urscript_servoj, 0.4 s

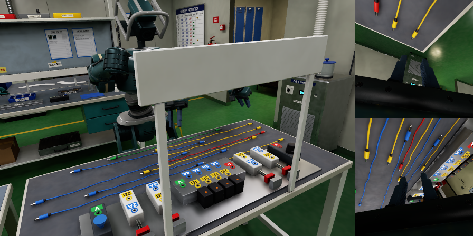R joints 106 -1 -107 116 79 -94 -11, 354 7 150, 47 -26 -85, 74 64 22, 30. L joints 21 98 -36 133 63 -99 -35, 275 482 131, -7 54 -84, -97 -22 -6, 30. Torso joints 380. Base. Camera 1161 -384 530, -83 42 -36, 46 89 -4
servoj([1.8554, -0.0202, -1.8620, 2.0263, 1.3751, -1.6427, -0.1928]) # right
rq_move(186) # right
servoj([0.3707, 1.7050, -0.6338, 2.3156, 1.0986, -1.7226, -0.6173]) # left
rq_move(185) # left
set_torso([0.380])
set_base([0.000, 0.000, 0.0000])

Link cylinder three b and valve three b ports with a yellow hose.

servoj([1.6452, -0.2188, -1.9911, 1.7335, 1.6671, -1.8082, 0.1784]) # right
servoj([0.2435, 1.4961, -0.7225, 2.2824, 0.7265, -1.8166, -0.6926]) # left
